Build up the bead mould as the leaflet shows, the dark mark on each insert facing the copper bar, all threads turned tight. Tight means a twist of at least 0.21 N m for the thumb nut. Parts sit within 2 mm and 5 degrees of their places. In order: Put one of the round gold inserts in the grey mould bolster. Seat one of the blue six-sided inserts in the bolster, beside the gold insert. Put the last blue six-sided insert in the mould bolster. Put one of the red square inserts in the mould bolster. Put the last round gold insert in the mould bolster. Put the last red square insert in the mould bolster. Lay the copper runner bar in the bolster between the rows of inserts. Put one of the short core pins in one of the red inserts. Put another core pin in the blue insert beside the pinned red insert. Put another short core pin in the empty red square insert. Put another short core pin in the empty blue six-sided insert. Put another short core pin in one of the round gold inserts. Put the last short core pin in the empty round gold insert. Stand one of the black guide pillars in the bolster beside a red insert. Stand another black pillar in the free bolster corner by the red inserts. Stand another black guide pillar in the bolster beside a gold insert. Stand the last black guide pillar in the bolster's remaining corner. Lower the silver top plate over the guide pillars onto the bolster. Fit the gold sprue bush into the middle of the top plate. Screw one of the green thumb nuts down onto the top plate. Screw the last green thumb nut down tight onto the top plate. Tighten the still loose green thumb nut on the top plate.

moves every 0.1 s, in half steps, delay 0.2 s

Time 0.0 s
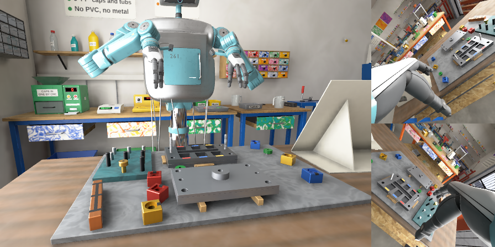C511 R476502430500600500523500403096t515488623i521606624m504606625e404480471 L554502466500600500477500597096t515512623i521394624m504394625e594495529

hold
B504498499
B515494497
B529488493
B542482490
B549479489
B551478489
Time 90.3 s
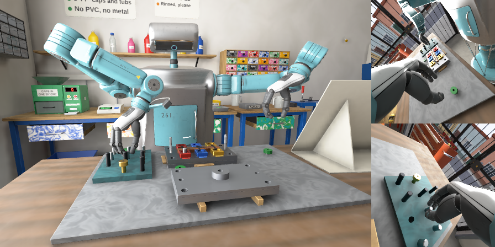C511 R455552399500600500423500436011t515534624i523561625m507558625e411472409 L578526417500600500597500526041t515482624i523426626m507426625e621499484

Rt500499500i500496500m500501500
Ri500495500
Rt500503499i500499500m500498499
R501494501t501509498i500499499m500495499
R501480501t501508498i499499499
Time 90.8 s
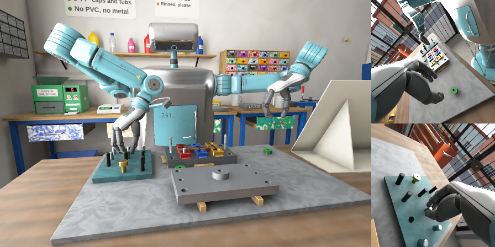C511 R455552399500600500423500436007t515534624i524556626m507557625e411472409 L578526417500600500597500526041t515482624i523426626m507426625e621499484

R500460500t501508498i499497498
R506436500500498500500t500507498i499496498m499495498
R516418501500494500500
R541416501499484501500
R569426501499474501500e538458515
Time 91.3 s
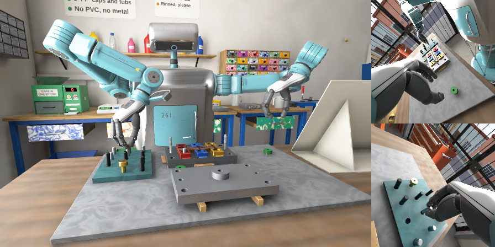C511 R456542399500600500424500435004t515536624i524556625m507555626e409466413 L578526417500600500597500526041t515482624i523426626m507426625e621499484

R598452501497462500500t500508498e564470507
R615476501497454500500t500509497m500495497e578484498
R622494503497452500500t500510497i499496499e585498494
R623498504497450500500m500494497e583504496
R623502504497450500500e579510497
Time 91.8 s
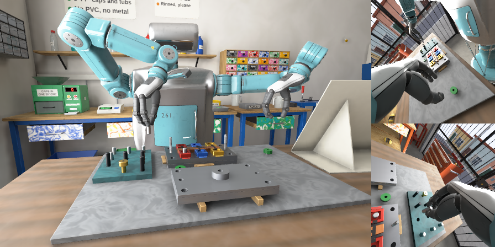C511 R479528399500600498447498415003t515537624i524556625m506554625e425459414 L578526417500600500597500526041t515482624i523426626m507426625e621499484

R619506503496452499500e574512500
R600526501496460499500
R578544501497468500500
R545556500499480499500
R521554499
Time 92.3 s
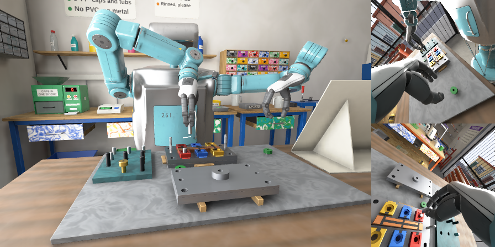C511 R508532399500600495485495401003t515537624i524556625m507555625e444464413 L578526417500600500597500526041t515482624i523426626m507426625e621499484

R506538500
R500520500t499506498i499497499m499495498
R500508500
hold
Rt500507498
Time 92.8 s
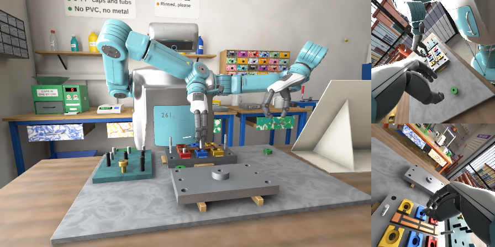C511 R512541399501600495491495401004t515537624i524556625m507555625e447469412 L578526417500600500597500526041t515482624i523426626m507426625e621499484

hold
R499500499
hold
hold
hold
R500502500501500501500
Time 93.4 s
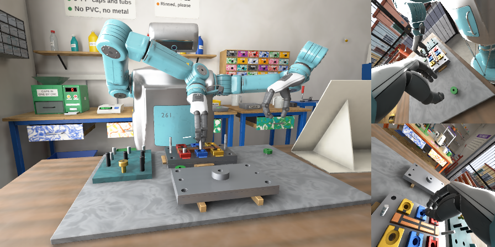C511 R512542399501600495491495401004t515536624i523556625m506554625e447469411 L578526417500600500597500526041t515482624i523426626m507426625e621499484

R501508499506498506500
R501512499508498506500
R501512499506500503500
R500510500
R500512500
R500512500
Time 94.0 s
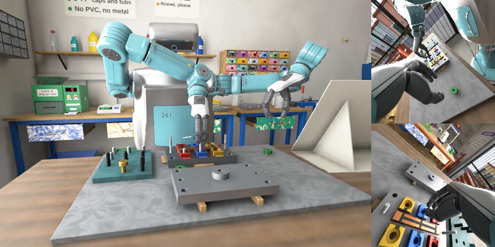C511 R512544399498600499491499400004t515536624i523556625m506554625e448471411 L578526417500600500597500526041t515482624i523426626m507426625e621499484

R500512500
R500510500
R500512500t499507498i500498499m500495497
R500512500
R500508500
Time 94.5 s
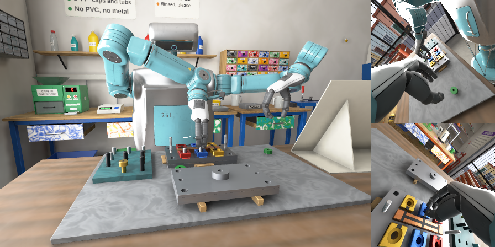C511 R512547399498600499491499400004t515536624i523556625m506554625e449472410 L578526417500600500597500526041t515482624i523426626m507426625e621499484

hold
hold
R500500500500498500500
R500502500t500503499i500499500m500498499
Rt500499500i500501500m500501500
R500498500500502500500
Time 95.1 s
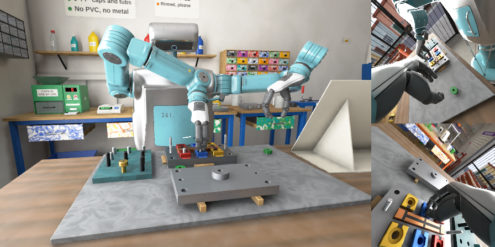C511 R512549399498600499492499400004t515536624i524556625m507555625e449473410 L578526417500600500597500526041t515482624i523426626m507426625e621499484

R500482500t500498500i500502500m500502500
R499462501500500500500t500498500i500503500m500502500
R489444500500492500500t500496500i500504500m500504500
R473436499500484500500t500495500i500505500m500508500
R448454496501468501500
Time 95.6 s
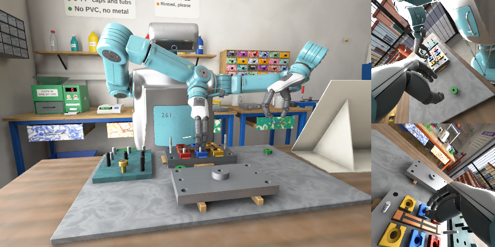C511 R512542399498600499494499400011t515533624i524560625m507558625e446470411 L578526417500600500597500526041t515482624i523426626m507426625e621499484

R424476495501452501500
R407492495503440500500i500502500
R398498495503434500500
R397500493501432499500e323538527
R397500490503432500500e330542549
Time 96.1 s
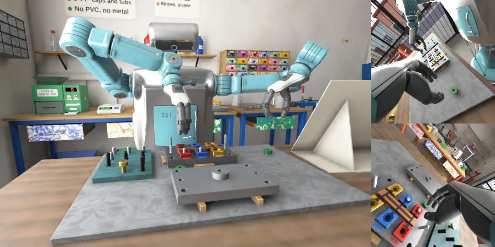C511 R492535398498600500537500407020t515529624i524564625m507565625e412470410 L578526417500600500597500526041t515482624i523426626m507426625e621499484

R394500490501432501500
R392500492501432501500
R394502496500434500500
R397502499500434500500
R401510500500436500500
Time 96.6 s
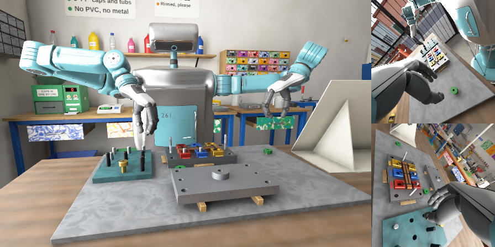C511 R464535397499600500584501445020t515529624i524565625m507565625e374484427 L578526417500600500597500526041t515482624i523426626m507426625e621499484

R407522497500438500500
R428544496501452501500
R453562496501468501500
R476566499500484503500e496514504
R490558499499494501500
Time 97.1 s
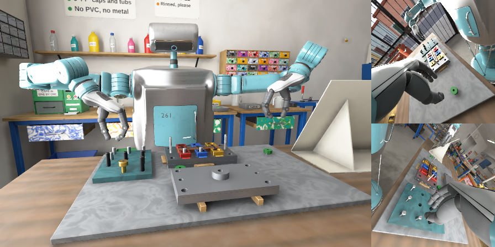C511 R444543397501600500599499488020t515529624i524565625m507565625e363496439 L578526417500600500597500526041t515482624i523426626m507426625e621499484

R497538500
R500522500
R500508500
hold
R500500500
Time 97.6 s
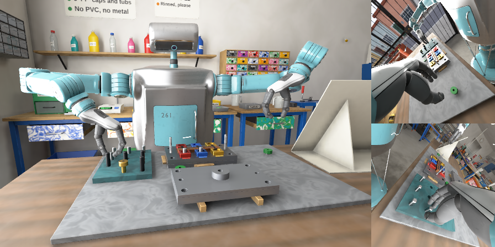C511 R443553397500600500600500491020t515529624i524565625m507565625e362498440 L578526417500600500597500526041t515482624i523426626m507426625e621499484

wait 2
R501500499500498500500t500505500i500497501m500495500
R501500499500496500500
Rt500505500i500496500m500495500
Rt500505500i500493500m500495500
Rt500504500m500495500
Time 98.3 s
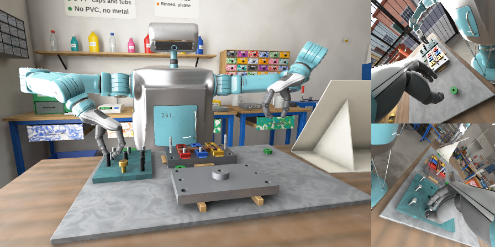C511 R443553396500600500600500493012t515534624i524562626m507560625e363498439 L578526417500600500597500526041t515482624i523426626m507426625e621499484

R500500500500502500500t500504500i500494500m500495500
Rt500500499i500493500m500499500
Rt500503499i499497499m500498499
R500498500t501508498i499497498m499497498
R500492500t501512496i498497497m499495497
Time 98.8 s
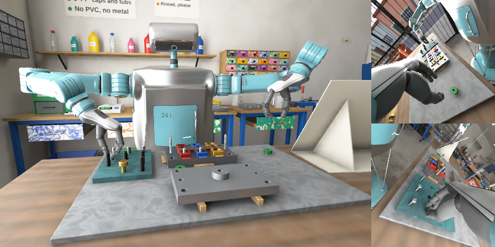C511 R443552396500600500600500492005t515535624i525554627m507556626e363498439 L578526417500600500597500526041t515482624i523426626m507426625e621499484

R500476500t501509497i499497498m499496498
R500460500
R507440501
R517432506500498500500
R545450514501494499500e520472472
